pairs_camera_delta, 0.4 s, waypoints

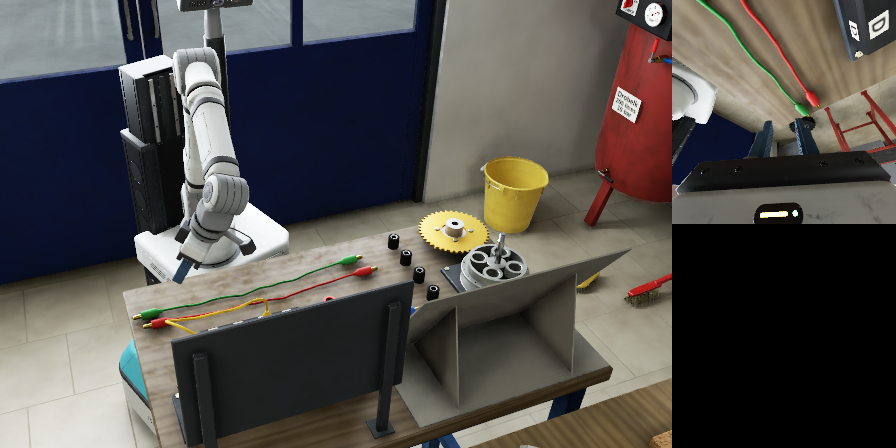R -310 95 1435, -48 67 57, -17 57 -81, 31. Base. Camera 1030, 3 -81 -59

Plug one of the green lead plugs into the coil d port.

position x=-54 y=+50 z=+9 rotation rx=+0.3 ry=-24.9 rz=-6.5 | base forward=+0 left=+0 turn_left=+0.0
